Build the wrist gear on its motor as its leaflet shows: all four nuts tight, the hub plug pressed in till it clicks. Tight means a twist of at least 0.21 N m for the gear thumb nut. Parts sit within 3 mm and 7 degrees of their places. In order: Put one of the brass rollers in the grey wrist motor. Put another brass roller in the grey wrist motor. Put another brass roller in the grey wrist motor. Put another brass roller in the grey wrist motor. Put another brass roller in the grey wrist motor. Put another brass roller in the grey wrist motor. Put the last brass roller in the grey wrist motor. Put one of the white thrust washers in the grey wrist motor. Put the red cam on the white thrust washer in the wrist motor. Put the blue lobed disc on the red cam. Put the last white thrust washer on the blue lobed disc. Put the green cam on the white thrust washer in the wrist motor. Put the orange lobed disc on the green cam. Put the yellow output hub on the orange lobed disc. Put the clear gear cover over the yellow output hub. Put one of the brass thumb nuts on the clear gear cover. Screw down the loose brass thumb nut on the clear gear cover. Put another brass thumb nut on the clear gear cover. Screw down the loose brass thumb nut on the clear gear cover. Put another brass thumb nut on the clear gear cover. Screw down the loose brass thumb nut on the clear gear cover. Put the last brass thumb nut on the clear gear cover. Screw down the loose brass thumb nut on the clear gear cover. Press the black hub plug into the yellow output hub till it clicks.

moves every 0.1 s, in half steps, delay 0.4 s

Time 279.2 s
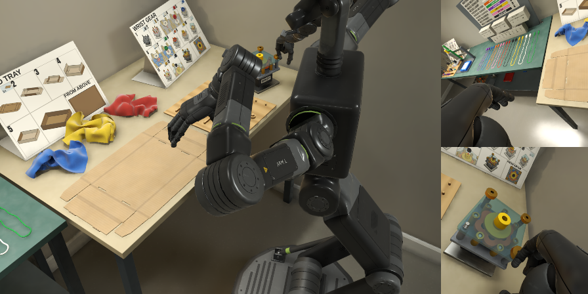C540 R557731669500600500443500582023t515518624i515569624m507544574r490540566l479539560e629641616 L483669465500600500600500507096t515512623i521394624m504394625r487393622l472396602e500639391

R529496525
R540496519
R546498508i499498500e513488481
R548500495i499494499
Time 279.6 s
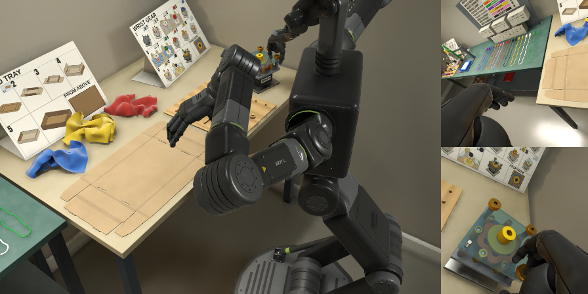C540 R553731673500600500443501582027t515518624i515577626m507544574r490540566l479539560e626643619 L482670466500600500600500507096t515512623i521394624m504394625r487393622l472396602e501639391

R533500480i499492499
R513498471i500495499
R486498468i500499500
R468498471i500501501
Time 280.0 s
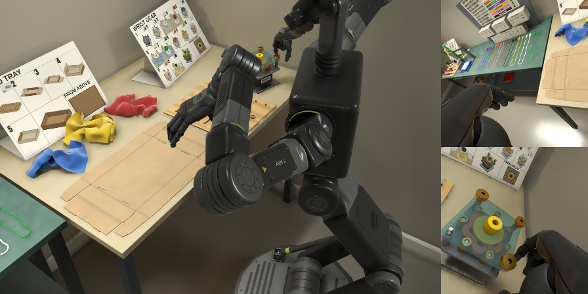C540 R561731676500600500443500582029t515518624i515580626m507544574r490540566l479539560e627640617 L483670466500600500600500507096t515512623i521394624m504394625r487393622l472396602e501639391

R454498480
R443498488i501504501
R446500504i501508501
R458502518i500509501
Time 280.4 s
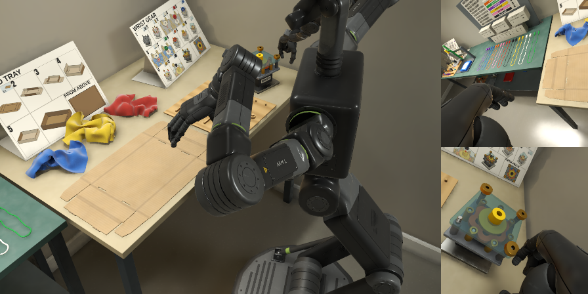C540 R562731670500600500444500583025t515518624i514572625m507544574r490540566l479539560e630640614 L483669466500600500600500507096t515512623i521394624m504394625r487393622l472396602e501639391

R485502527i500503500
R507498527i500499500
R529496525
R542496519
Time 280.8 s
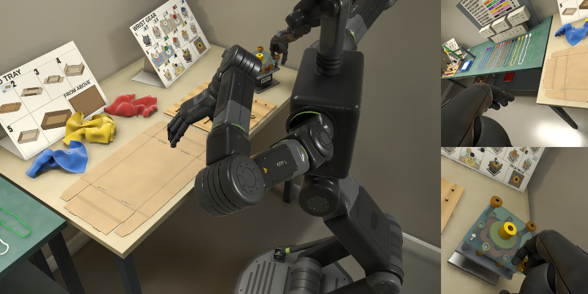C540 R554731669500600500443500582026t515518624i515575626m507544574r490540566l479539560e628643617 L483670465500600500600500507096t515512623i521394624m504394625r487393622l472396602e501639391

R548498508
R548500495i499494499
R533500482i500492499
R513498471i500495499
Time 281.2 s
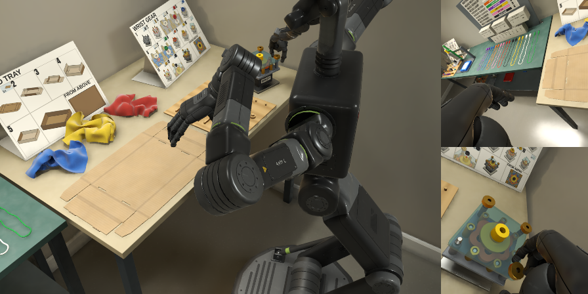C540 R557731675500600500443500582029t515518624i516580626m507544574r490540566l479539560e626642618 L483669466500600500600500507096t515512623i521394624m504394625r487393622l472396602e501639391

R488498468i500499500
R468498471i500501500
R452498480e502526512
R443498488i501504501
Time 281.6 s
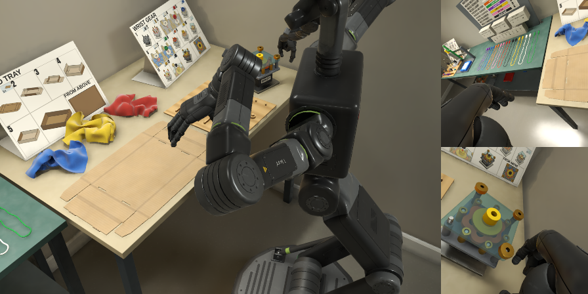C540 R564731674500600500443500582026t515518624i515574625m507544574r490540566l479539560e629639615 L483669466500600500600500507096t515512623i521394624m504394625r487393622l472396602e501639391

R446500504i500508501
R460502515i500509501
R478502512i500502500
R492498503
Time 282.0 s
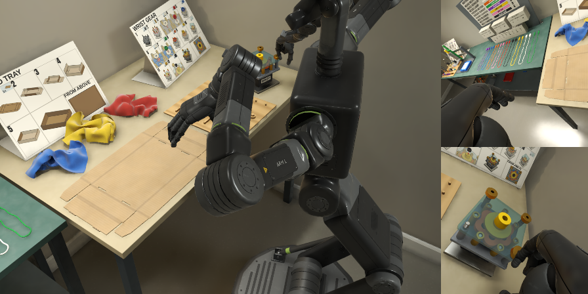C540 R559731669500600500444500583023t515518624i515568624m507544574r490540566l479539560e631642614 L483669466500600500600500507096t515512623i521394624m504394625r487393622l472396602e500639391

Ri500498500
hold
hold
R502498514
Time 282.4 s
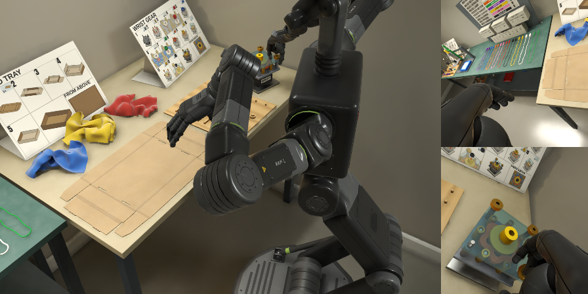C540 R552732671500600500443501582027t515518624i515577625m507544574r490540566l479539560e627645619 L482670466500600500600500507096t515512623i521394624m504394625r487393622l472396602e501639391

R511498526
R527498528
R540498519
R550498507
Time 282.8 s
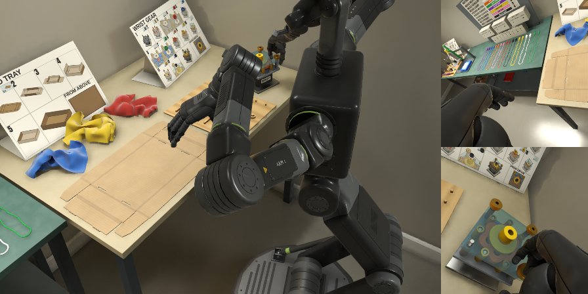C540 R552731671500600500443500582026t515518624i515575625m507544574r490540566l479539560e627645619 L483669466500600500600500507096t515512623i521394624m504394625r487393622l472396602e501639391

R550500495
R535500479i500493499
R511498472i500496500
R486498470i500499500
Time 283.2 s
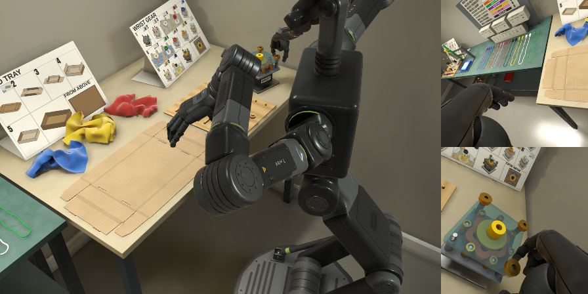C540 R558731676500600500443500582029t515518624i516580626m507544574r490540566l479539560e627643618 L482670466500600500600500507096t515512623i521394624m504394625r487393622l472396602e501639391

R468498471i500501500
R453498478
R443498486
R446500504i500507501
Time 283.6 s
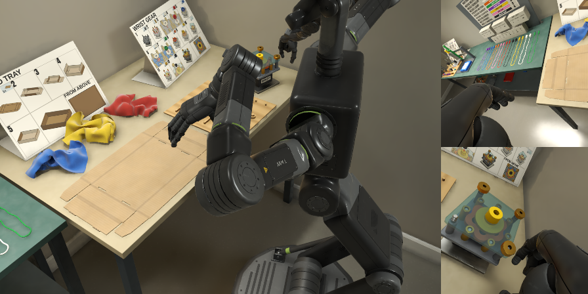C540 R564731672500600500443500582026t515518624i515574625m507544574r490540566l479539560e630640614 L483669465500600500600500507096t515512623i521394624m504394625r487393622l472396602e501640391

R460502517i500509501
R485500527i500503501
R505498528i500499500
R529496525i500498500e507496493
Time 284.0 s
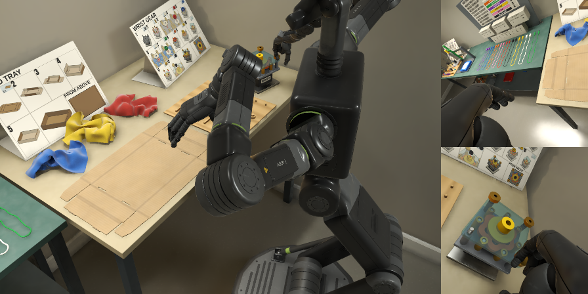C540 R556731668500600500443500582024t515518624i515571625m507544574r490540566l479539560e630643616 L483669465500600500600500507096t515512623i521394624m504394625r487393622l472396602e500639391

R542498519
R548498510
R548500495i499494500
R531498480i500493500
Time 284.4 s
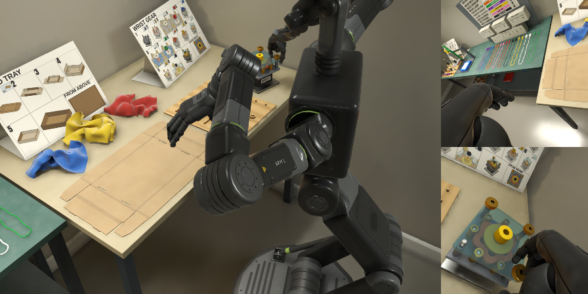C540 R554732674500600500443500582027t515518624i515576625m507544574r490540566l479539560e627645619 L483669466500600500600500507096t515512623i521394624m504394625r487393622l472396602e501639391

R511498472i500496500
R488496470i500499500
R470498471i500501500
R453498478
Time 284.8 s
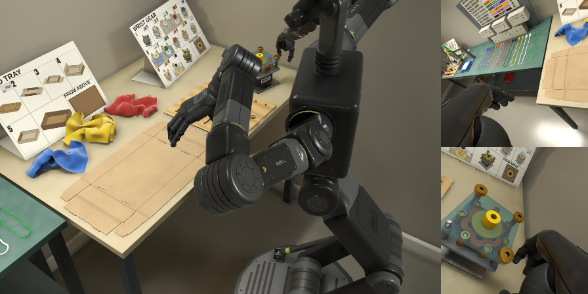C540 R564732675500600500443500582026t515518624i515575626m507544574r490540566l479539560e630642614 L483669466500600500600500507096t515512623i521394624m504394625r487393622l472396602e501639391

R443500486i501503500
R439500499i501507500
R454502516i500510501
R468500528i500505500
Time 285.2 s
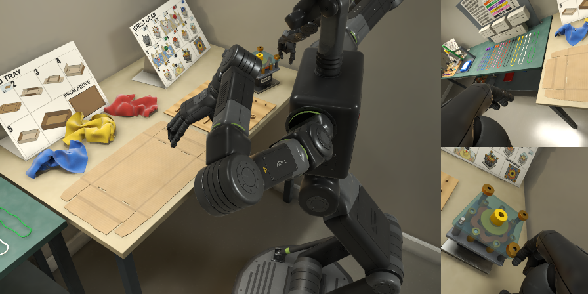C540 R561731670501600500444500583024t515518624i514570625m507544574r490540566l479539560e632643614 L483669466500600500600500507096t515512623i521394624m504394625r487393622l472396602e500639391

R479500530500498500500i500500501
R494500523500484500500i500498500
R505500515500468500500
R512496512502460500500
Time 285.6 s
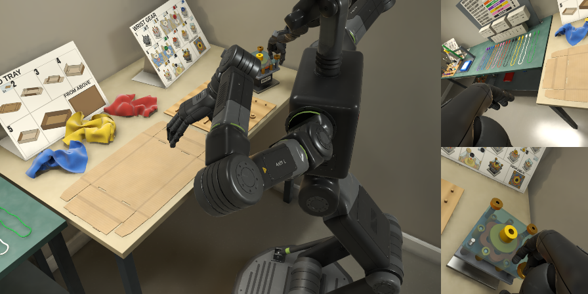C540 R551732672500600500443500582027t515518624i515577625m507544574r490540566l479539560e627646620 L482670466500600500600500507096t515512623i521394624m504394625r487393622l472396602e501639391

R513496514502460500500
R510498512500456500500
R506500509500450500500
R503498508500446502500
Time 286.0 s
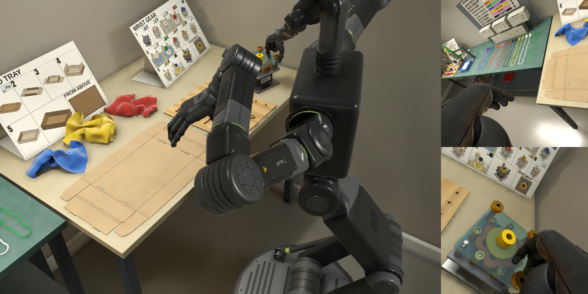C540 R552732676500600500429501571027t515518624i515575625m507544574r490540566l479539560e625644621 L483669466500600500600500507096t515512623i521394624m504394625r487393622l472396602e501639391

R501498506500456500500
R498498500500476500500
hold
hold
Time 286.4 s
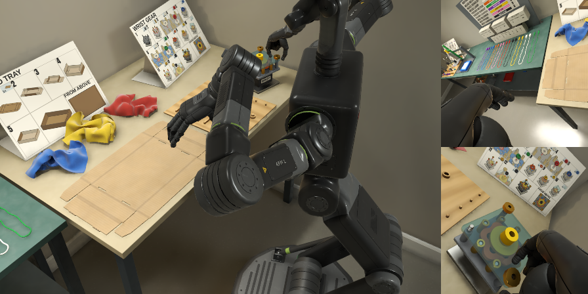C540 R554732678500600500413500549027t515518624i515575625m507544574r490540566l479539560e628651620 L483669466500600500600500507096t515512623i521394624m504394625r487393622l472396602e501639391

hold
R500498500
hold
Rt500505500i500495500
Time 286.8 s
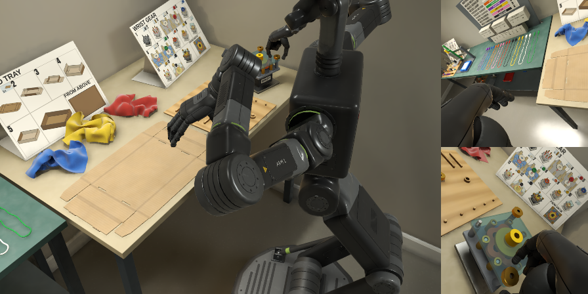C540 R554732679500600500406500535027t515518624i515575625m507544574r490540566l479539560e629658621 L483669466500600500600500507096t515512623i521394624m504394625r487393622l472396602e501640391

Rt500511500i500489500
Ri500488500
R498496498t500510500i500488500
Rt500503501i500497500
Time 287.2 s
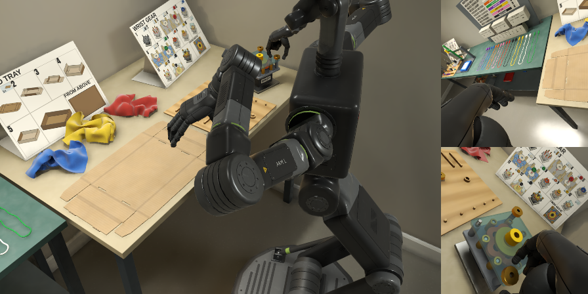C540 R554732679500600500406500535026t515518624i515575625m507544574r490540566l479539560e629658621 L483669466500600500600500507096t515512623i521394624m504394625r487393622l472396602e501639391

Rt501512497i502486495m500500499r500500498l500500499
Rt503526490i505472488m500500497r500500497l500500497
Rt504537482i507463480l501500497
Rm500500497r500500497
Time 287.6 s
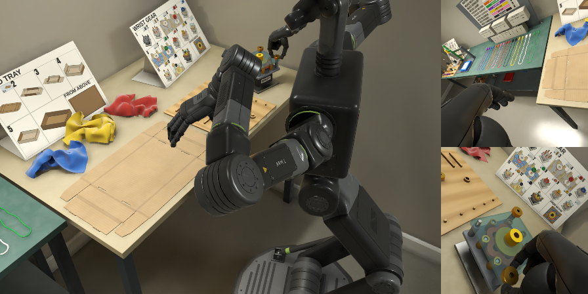C540 R554732679500600500406500535013t515527625i515565626m507544574r490540566l479539560e629658621 L483669466500600500600500507096t515512623i521394624m504394625r487393622l472396602e501639391

Rt504537482i505461479m500500497r500500497l501501497
Rt504537483m500500497
Rm500500497r500500497
Rm500500497r500500497l500500498
hold
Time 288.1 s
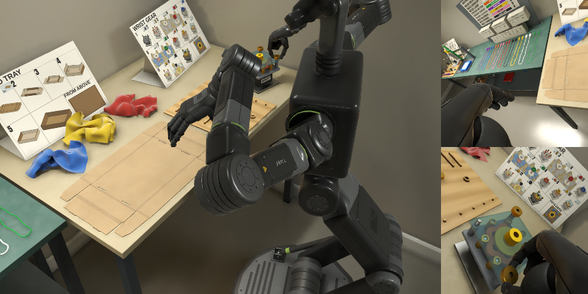C540 R554732679500600500406500535010t515529624i517564625m507544571r490540563l479539557e629658621 L483669466500600500600500507096t515512623i521394624m504394625r487393622l472396602e501640391

Ri508462480m500500497r500501497l500500498
hold
Rm500500497l500501499
hold
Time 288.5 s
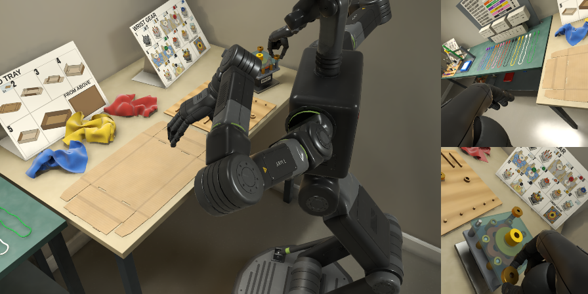C540 R554732679500600500406500535010t515529624i515564625m507544568r490540560l479540554e629658621 L483669466500600500600500507096t515512623i521394624m504394625r487393622l472396602e501640391

Rm500501498r499501499l500501499
R500496500500504500500
R500496500500516500500
R500496498502530498500r500502499l500501500
R500496498502538498500
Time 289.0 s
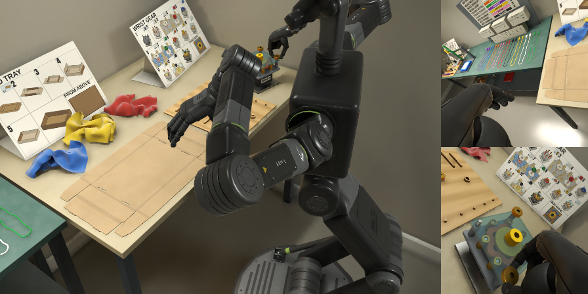C540 R554732679500600500406500535010t515529624i515564625m507544563r490541557l478541552e629658621 L483669466500600500600500507096t515512623i521394624m504394625r487393622l472396602e501640391

R500496500500540500500
R500496502500542500500t509537483e478446500
R500496502502540500500
R500496500502526500500
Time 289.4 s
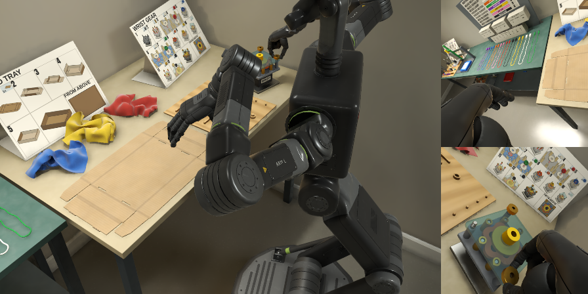C540 R554732679500600500412500547010t513529624i515564625m507545563r490542556l478542551e629655621 L483669466500600500600500507096t515512623i521394624m504394625r487393622l472396602e501639391

hold
Rt512537483
hold
hold
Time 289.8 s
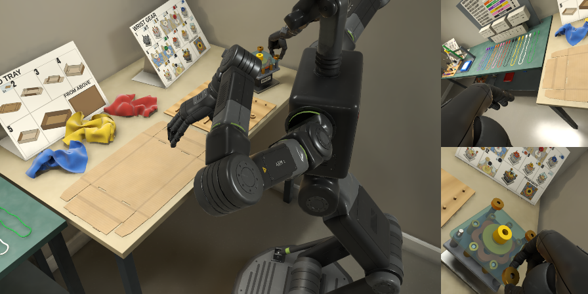C540 R554732678500600500427500568010t510529623i516563625m507545563r490543556l478542551e625644621 L483670466500600500600500507096t515512623i521394624m504394625r487393622l472396602e501639391

R500496500500512500500t513537483i507463481
R498496500500524500500
R498496498500530500500
R498496498500528500500
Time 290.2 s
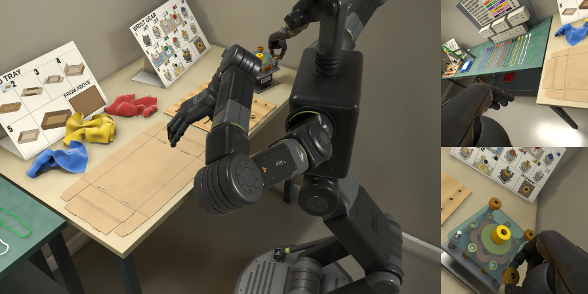C540 R554732678500600500428500570010t510529623i516563625m507545563r490543556l478542551e624642621 L483669466500600500600500507096t515512623i521394624m504394625r487393622l472396602e501639391

R498496500500518500500
R498496500500510498500t515537482
hold
R498496498t515537483i506465483
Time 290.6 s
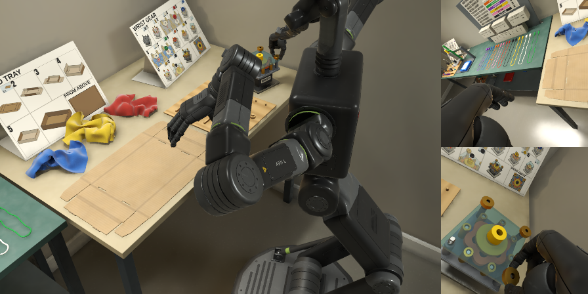C540 R554732678500600500439500579010t510529623i516563625m507545563r490543556l478542551e622640621 L483669466500600500600500507096t515512623i521394624m504394625r487393622l472396602e501639391

hold
R498496498500506500500
R498496498500518500500t516536483i506466483
R496496499500520500500t516535484i506467484
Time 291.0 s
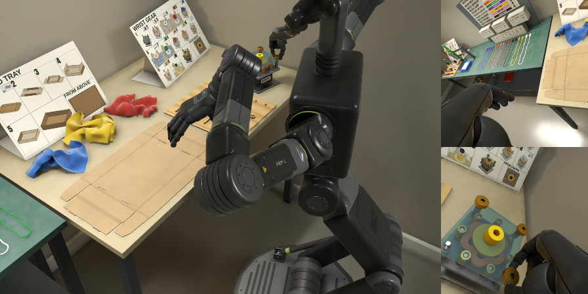C540 R554732679500600500444500583010t511529624i516563625m507545563r490543556l478542551e622641621 L483669466500600500600500507096t515512623i521394624m504394625r487393622l472396602e501639391

Rt516534485i505468485
hold
Rt516534485i506469486
hold
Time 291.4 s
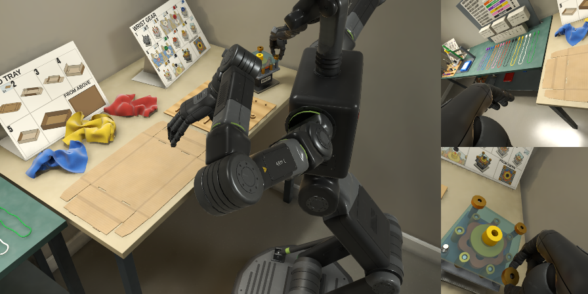C540 R554732679500600500450500586010t511529624i516563625m507545563r490543556l478542551e623642621 L483669466500600500600500507096t515512623i521394624m504394625r487393622l472396602e501639391

Rt512526491i503476491
R498496498500498500500t504509498i502491498
R500496500500494500500t499500500i501500500
R500496500500492500500t499499500i501501500
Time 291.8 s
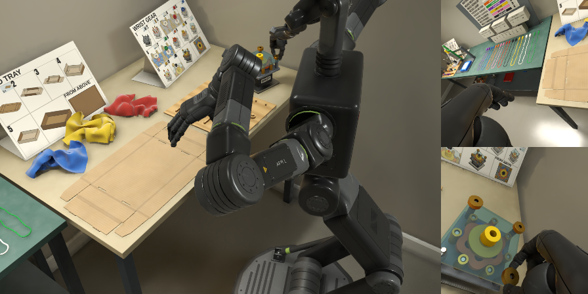C540 R554732679500600500451500587011t513528624i515563625m507545562r490543556l478542551e623643621 L483669466500600500600500507096t515512623i521394624m504394625r487393622l472396602e501640391

R500498500500490498500t500499500i501502500
R502498500500490498500t500499499
R502498500500490500500t500495499i500505499m500500502r500499501l500499501
R500498500t501491500i499510500m500499506r500499502l500500503
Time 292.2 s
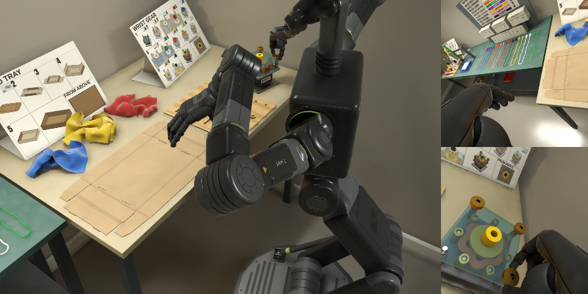C540 R554732679500600500449500586013t512526624i516564626m507545562r490543556l478542551e623642621 L483670466500600500600500507096t515512623i521394624m504394625r487393622l472396602e501640391

R498500498500496500500t502493501i499509500m500498507r500498506l500499504
Ri499505500m499499507r500499504l501497504
R498498498m499500506r500499506l501498505
Rt501501500r500499505
